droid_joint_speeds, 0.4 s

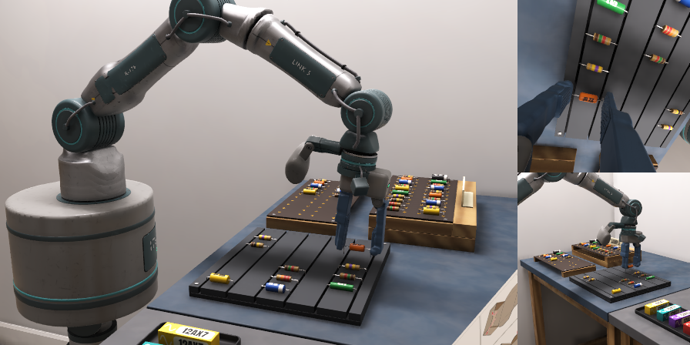R joints 31 49 73 -1 64 -97, 581 -330 34, -12 5 -99, -91 39 13, 50. Torso joints 161. Camera 392 -1283 394, 3 97 -23, 100 -3 -1

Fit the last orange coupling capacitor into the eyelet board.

[-0.16, -0.21, 0.18, 0.02, 0.03, 0.15, 0.51, 0.000]
